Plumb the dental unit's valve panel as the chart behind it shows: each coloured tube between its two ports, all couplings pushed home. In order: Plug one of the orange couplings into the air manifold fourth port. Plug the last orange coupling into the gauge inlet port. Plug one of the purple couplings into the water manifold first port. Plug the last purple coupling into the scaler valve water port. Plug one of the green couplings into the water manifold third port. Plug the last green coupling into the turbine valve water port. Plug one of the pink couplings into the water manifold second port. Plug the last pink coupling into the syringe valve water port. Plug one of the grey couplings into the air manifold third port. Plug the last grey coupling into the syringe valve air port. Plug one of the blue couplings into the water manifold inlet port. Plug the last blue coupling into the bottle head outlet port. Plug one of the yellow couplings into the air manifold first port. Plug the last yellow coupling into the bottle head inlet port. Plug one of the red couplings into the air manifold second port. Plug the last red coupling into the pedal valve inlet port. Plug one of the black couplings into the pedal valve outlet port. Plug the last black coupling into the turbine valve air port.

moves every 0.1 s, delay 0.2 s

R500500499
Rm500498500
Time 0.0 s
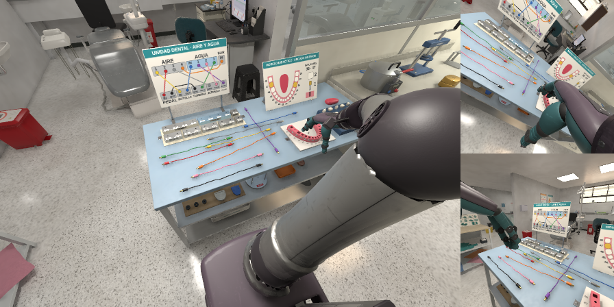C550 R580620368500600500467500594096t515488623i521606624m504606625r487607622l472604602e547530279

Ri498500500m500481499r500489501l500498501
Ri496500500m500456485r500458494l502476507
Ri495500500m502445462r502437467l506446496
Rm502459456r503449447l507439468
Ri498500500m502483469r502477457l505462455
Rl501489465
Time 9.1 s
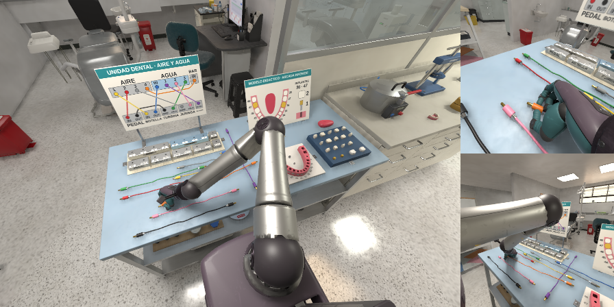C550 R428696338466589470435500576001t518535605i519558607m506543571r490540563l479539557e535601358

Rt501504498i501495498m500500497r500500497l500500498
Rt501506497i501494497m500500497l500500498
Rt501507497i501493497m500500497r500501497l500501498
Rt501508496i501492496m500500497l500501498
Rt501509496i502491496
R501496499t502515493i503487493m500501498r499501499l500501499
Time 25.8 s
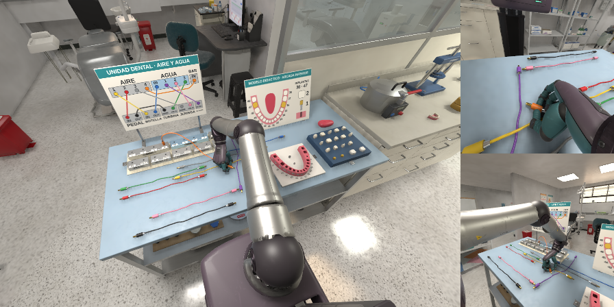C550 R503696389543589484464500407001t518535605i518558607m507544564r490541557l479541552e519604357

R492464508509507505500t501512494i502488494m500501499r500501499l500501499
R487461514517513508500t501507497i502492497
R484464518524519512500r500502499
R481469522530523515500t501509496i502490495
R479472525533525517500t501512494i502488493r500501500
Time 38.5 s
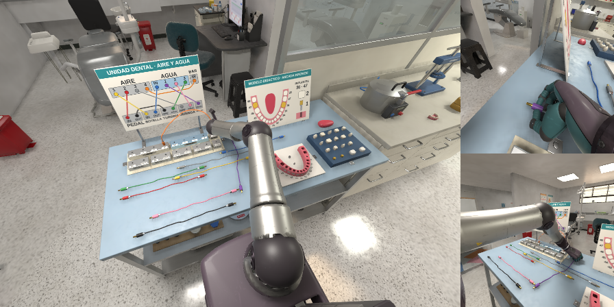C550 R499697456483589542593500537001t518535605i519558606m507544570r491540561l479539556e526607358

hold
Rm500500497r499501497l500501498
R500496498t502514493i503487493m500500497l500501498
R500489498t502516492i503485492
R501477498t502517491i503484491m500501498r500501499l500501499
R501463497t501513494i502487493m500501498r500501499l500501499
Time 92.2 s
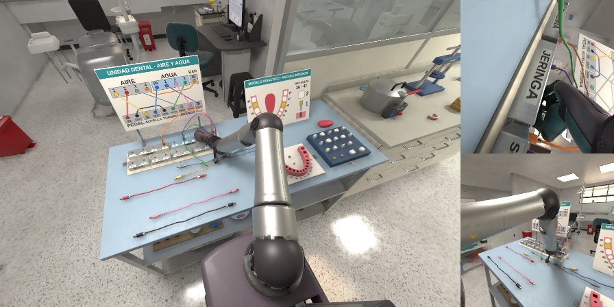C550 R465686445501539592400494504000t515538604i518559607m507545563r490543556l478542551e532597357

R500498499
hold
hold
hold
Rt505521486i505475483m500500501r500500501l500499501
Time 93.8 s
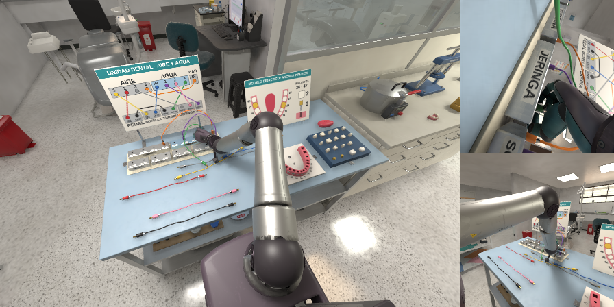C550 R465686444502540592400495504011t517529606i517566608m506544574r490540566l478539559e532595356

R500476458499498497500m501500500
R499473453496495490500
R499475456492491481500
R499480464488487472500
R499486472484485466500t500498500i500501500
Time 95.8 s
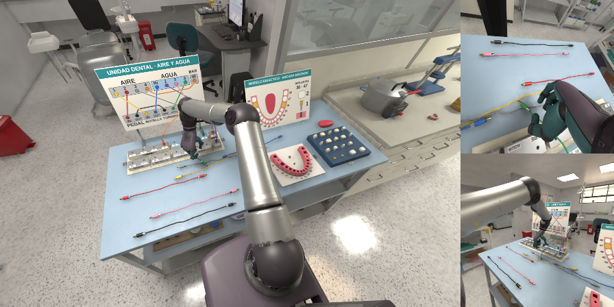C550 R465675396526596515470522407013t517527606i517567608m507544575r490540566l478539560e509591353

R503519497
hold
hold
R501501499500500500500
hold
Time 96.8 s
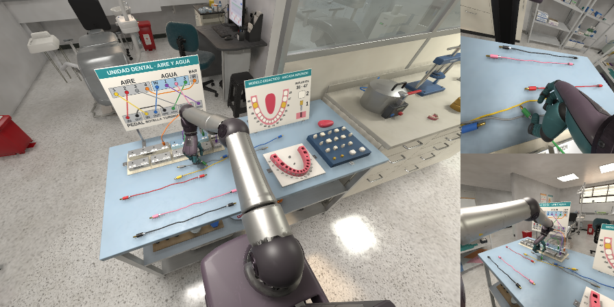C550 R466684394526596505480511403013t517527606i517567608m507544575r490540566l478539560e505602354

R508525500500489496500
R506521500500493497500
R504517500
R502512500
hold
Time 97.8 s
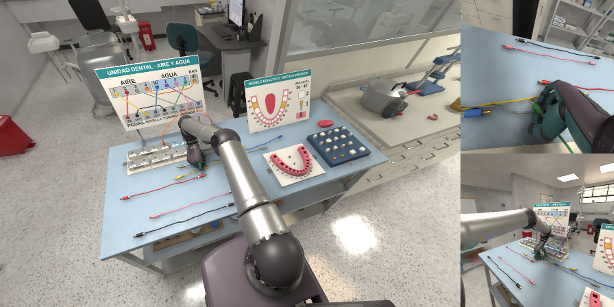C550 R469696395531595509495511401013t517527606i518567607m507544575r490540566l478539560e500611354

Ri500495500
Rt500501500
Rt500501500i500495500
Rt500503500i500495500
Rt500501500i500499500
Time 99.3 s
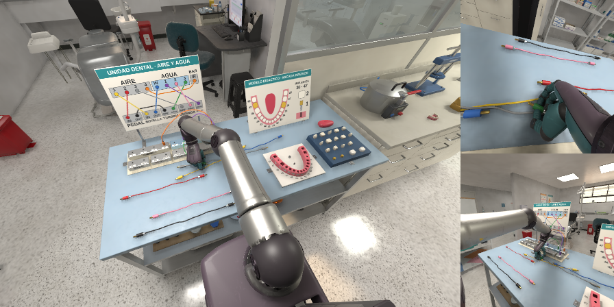C550 R469696395531595509495511401001t517536605i518559607m507544568r491540560l479540554e500611354

R501489500t502516491i503483490m500500497l500501498
R500479500504502501500m500501498r500501499
R498469499509506502500t503516491i503483490m500501498r500501499l500501499
R494463499517510504500l500501499
R491463498526515507500
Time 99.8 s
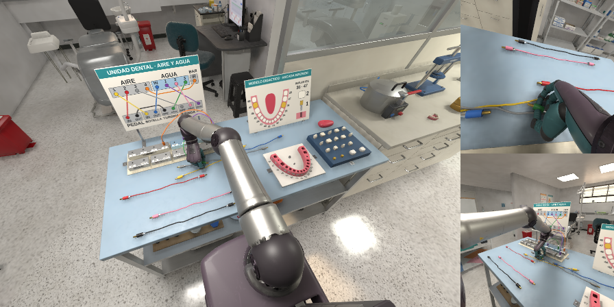C550 R469693395531595510495512401000t516536605i520558607m507544564r490541557l478541552e501608353

R487465498532517511500r500501499
R484467498535518516500e533423477
R480471499535516522500e532432474
R476476501533515527500e530444474
R474483504530513532500
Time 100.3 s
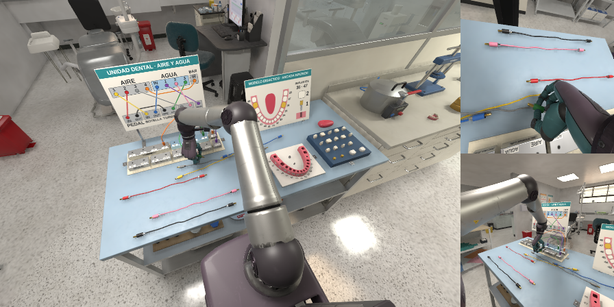C550 R464679396526589537474543414000t516536605i519558608m507545563r490542556l478542551e511579349

R474489507527512535500
R477494511524511538500
R480498514521511540500
R484501517519511541500
R487503518516512541500
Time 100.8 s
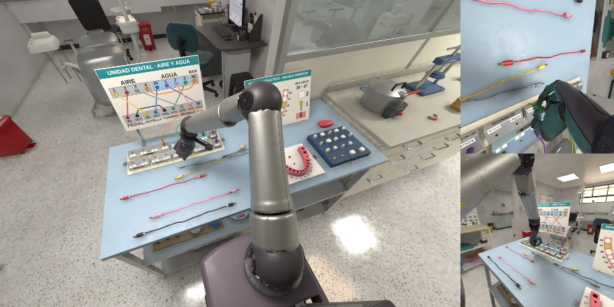C550 R452672400499570571433553448000t516536605i519558608m507545563r490542556l478542551e524562341

R490506518514512539500
R493507518512512536500
R494510520510510529500
R493515524507507520500
R493518525504504512500
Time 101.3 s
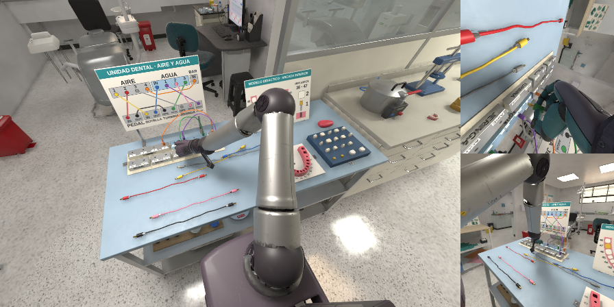C550 R446673408481547586406516470000t516536605i519558608m507545563r490542556l478542551e535576350

R494519522
R496514515e500527509
R498508508e500516505
Re501508502
hold
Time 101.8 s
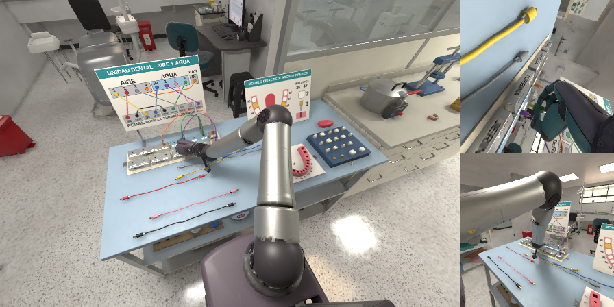C550 R443679417479541589403504475000t516536605i519558608m507545563r490542556l478542551e536590355

hold
hold
R502501499501501503500
R502504499502501505500
R502507499502500505500
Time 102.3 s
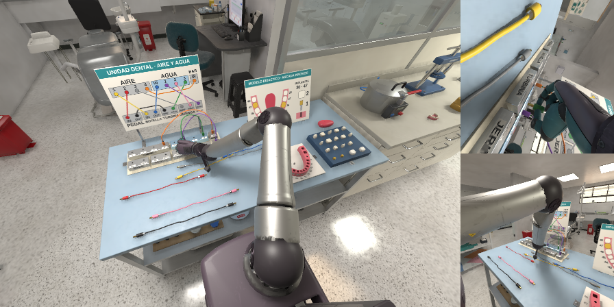C550 R443679417478540589403504475000t516536605i519558608m507545563r490542556l478542551e537591355

R501508500501500503500
R501508500
R500506499500500501500
hold
hold
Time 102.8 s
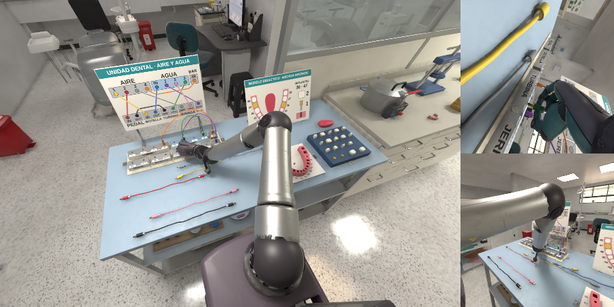C550 R443683417477538590403500476000t516536605i519558608m507545563r490542556l478542551e538596356

R501500499
hold
hold
R502504500t504523485i505477483
R503508500t505525483i506476481r499501500
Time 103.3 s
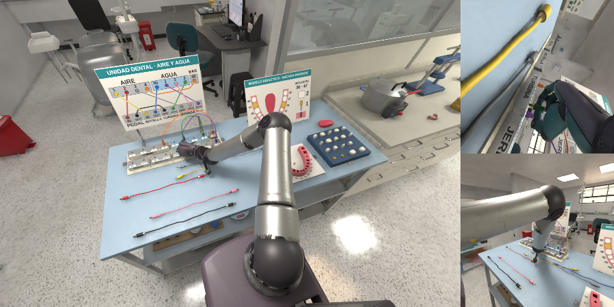C550 R443683417477538590403499475000t516536605i518558608m507545563r490542556l478542551e538596356

R504511501t505526482i506475480
R505514501t506525483
R505514502e504513502
R506515501e504514502
Ri506474481
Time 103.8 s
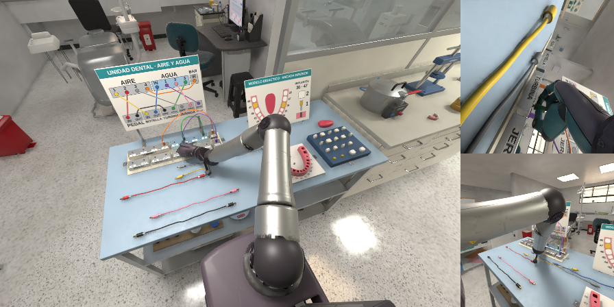C550 R444685418477537590403498475000t514538604i518559607m507545563r489543556l478542551e538599357

R505512500
R505510498
R505509497
R504505498
R502501499
R502500499
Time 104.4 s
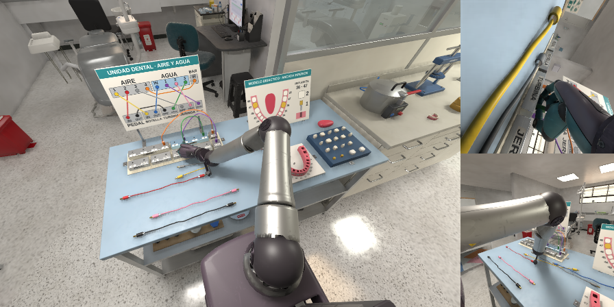C550 R444686418477537590403498476000t514538604i518559608m507545563r489543556l478542551e539600357

hold
hold
hold
R501499499500500500500
hold
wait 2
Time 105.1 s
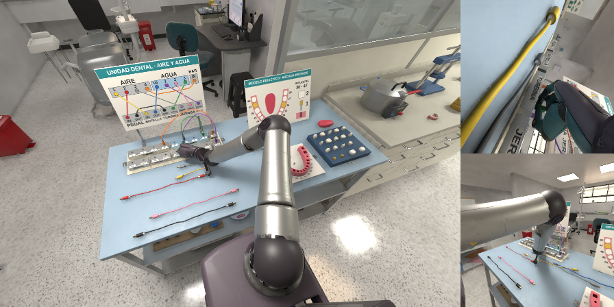C550 R444686417477538589403498475000t515538604i518559608m507545563r489543556l478542551e539599357

R501499499
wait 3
Rt504518489i504480488
Rt501506497i501493497
Rt500499500i500501500
Rt500497500i500503500
Rt501495500i500504499m500500501
Rt501493501i499505499m500499505r500500503l500500503
Rt502494501m500498507r500499504l501498505
Rt502497501i500501500m500498508r501496505l501497505
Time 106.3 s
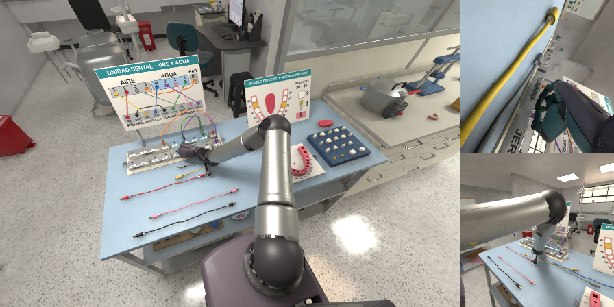C550 R444686417477538589403499475006t515533605i518563608m507545563r489543556l478542551e539599357

R501498498m500500506r500498505l501498504
R503496493m500501504r500501504l500500503
R505490485m500500502r500501503l500500502
R507480476m500500502r500500502l500500502
R507467468498500500500
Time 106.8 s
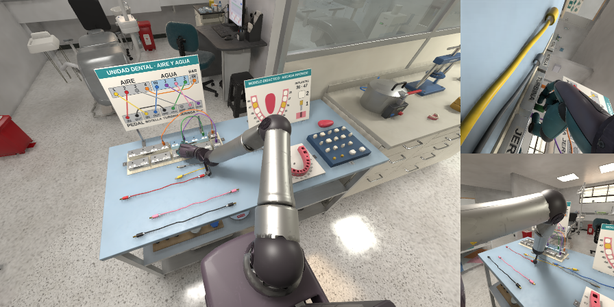C550 R444685416477538589403499476011t517529606i518565607m507544573r490541564l478540558e539597356

R506453461491499504500r500499501e520455483
R504443454482497507500e533453477
R501439447471497510500r500500501e544457472
R497440441463498511500t500498500i499501500
R492446434458502511500
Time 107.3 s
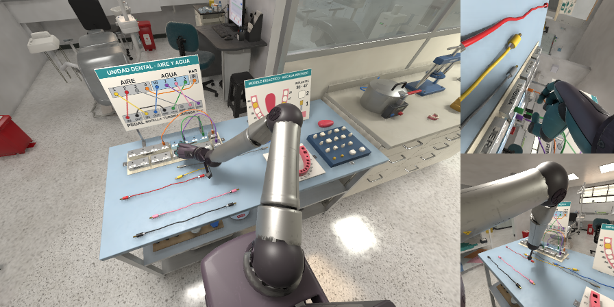C550 R446670402473547584404491475010t517529606i518565607m507543574r490540566l478539559e548580349

R488455429456506509500
R484466426457511507500i500501500
R482477426458516505500
R482488428460521504500
R483498432462526503500
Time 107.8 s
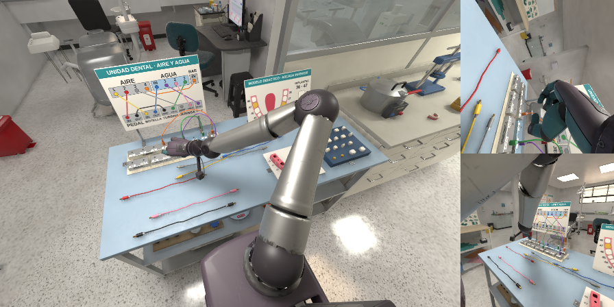C550 R442652373469582548406468494013t517527606i517566608m507543575r490540566l478539559e551561336

R485507437465529503500
R485514442467532504500
R487521448469533505500e452489490
R489528455471534505500e457504505
R491535462473535506500
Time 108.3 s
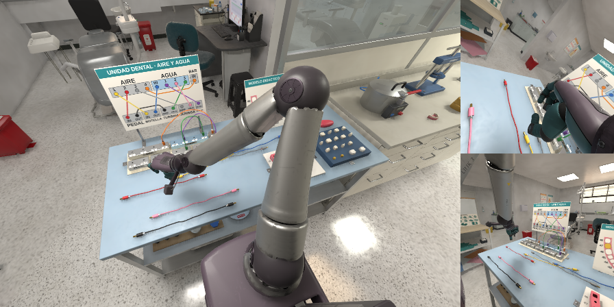C550 R436653348474596513413471540013t517527606i517567608m507543575r490540566l478539559e534547326

R493540468475534507500
R494542475477532507500
R496542481480528507500
R496542486486522506500
R497541490491515504500
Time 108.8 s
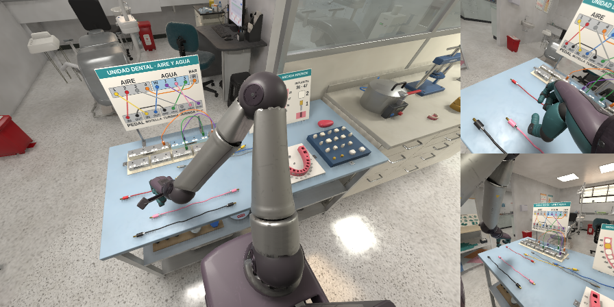C550 R430669330464593488450491586013t517527606i517567608m507543575r490540566l478539559e517559338

R498535493495508503500
R499527496
R500515498
R501507499
hold
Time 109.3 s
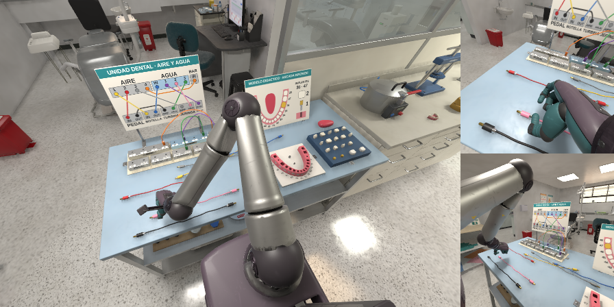C550 R429683327457589485466500594013t517527606i517567608m507543575r490540566l478539559e510575347

hold
hold
R497506498t500503500i500498500
R493513496t500503499i500497499m500500499r500500499e489517505
R489520495500500499500t500504500i500497500m499500500r500499500e484524507
R488523495t500502499i500497499m500500499r500500499e482526506
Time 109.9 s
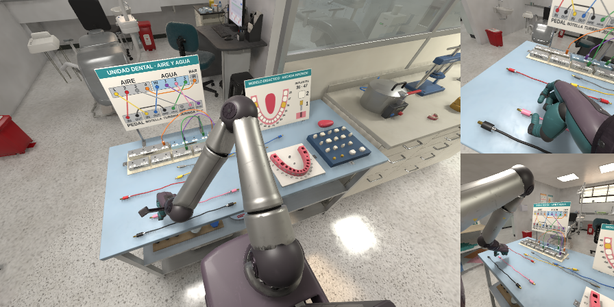C550 R428685327457589485466500594011t517528606i517566608m507543575r490540566l478539559e508578348

R490522496t500501501i500499501m500500501r500500501
R493520496500500500500t500502499i500497499m500500499r500500499l501500499
R496515497t500499501i500500501m500500501r500500501l501500500
R498511498t501503499i501496499m500500499r500500499l500500499
R500506499t500499501i500501501m500500501r500500501l500500501
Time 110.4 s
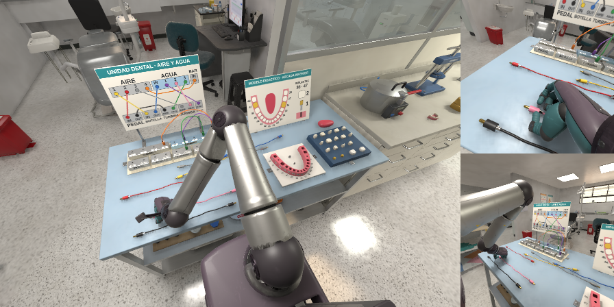C550 R424694325458589485466500594006t517532606i518562607m506543574r490540566l479539559e502587349

Ri500501500
hold
Rt499503501i500496501
hold
Rt499504500
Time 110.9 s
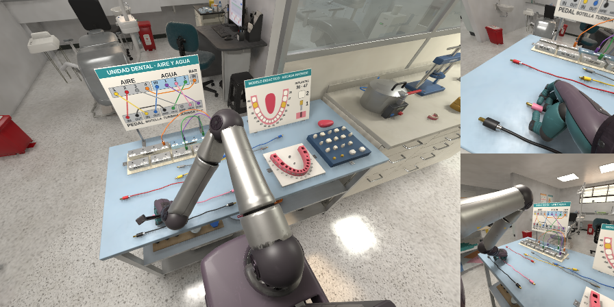C550 R423696325458589485466500594005t518532606i518562607m506543574r490540566l479539560e501588350

Rt500500499i500499499
Rt500504497i501495497m500500498r500501498l500500498
Rt501508496i502491495m500500497r500500497
Rt501510495i502491495m500500497r500500497l501500497
Rt501510496i502491496m500500497r500500497
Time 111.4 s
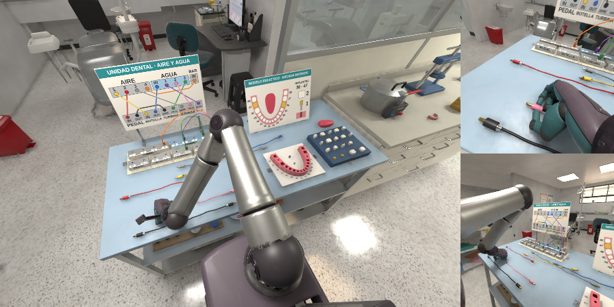C550 R423696325458589485466500594002t518534605i519558607m506543573r490540565l479539559e501588350

Ri501491496m500500497r500500497l501501497
Rm500500497r500500497
Rm500500497r500500497l500500498
Rm500500497r500500497l500500498
hold
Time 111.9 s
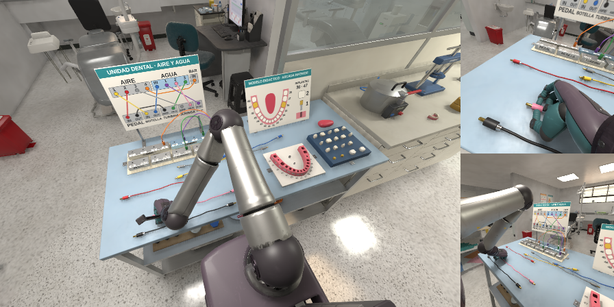C550 R423696325458589485466500594000t518535605i519558607m506543568r490540561l479540555e501588350

R502497500t502514493i503486493m500500497r500501498l500501498
R503489502t502516491i503485491r500501498l500501498
R505478508501499500500t502517490i503484490m500501498
R509466518504497498500t502514494i503487493r500501498
R515462530511492495500t501509497i501491496m500501498l500501499
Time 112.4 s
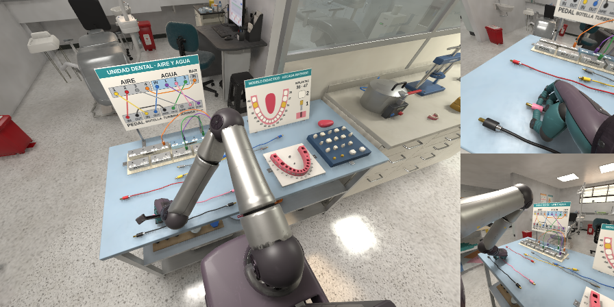C550 R424694326458589485466500594000t518535605i519557607m506543564r490541557l478541552e502585349

R520462543520486491500t501507497i502492496m500501499r499501499e524447480
R525467552528480488500i502492496r499502499e523452478
R527472558533477485500t501508496e521459479
R528477560535475484500t501509496i501491495r500501500e519469482
R528481562536475484500t501511495i501489494e518478487
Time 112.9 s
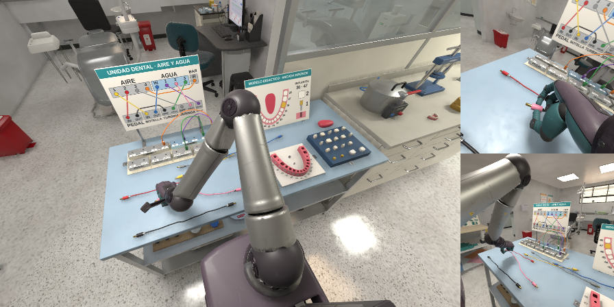C550 R432680344471596504447480582001t518535606i519558608m506545563r490543555l478542551e511566341

R528484562536475485500t502513494i502487493
R529487563536475485500t502515492i503486491
R529489562535475485500t502516491i503485490
R529491563535475484500t502518490i504483489
R528492563535475484500
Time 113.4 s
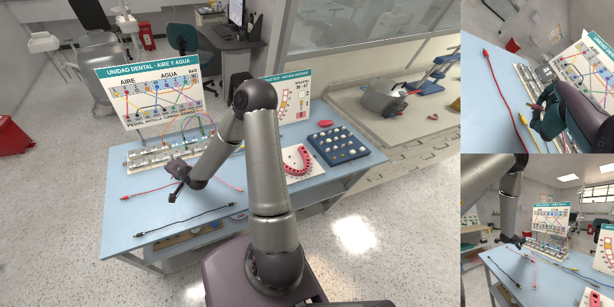C550 R443673371483588544417464542001t518535606i519557608m506545563r490543556l478542551e519560338

R527494563536475484500
R526496563536475485500
R525497564536475485500e523522517
R521500567534476485500
R515504570530478487500
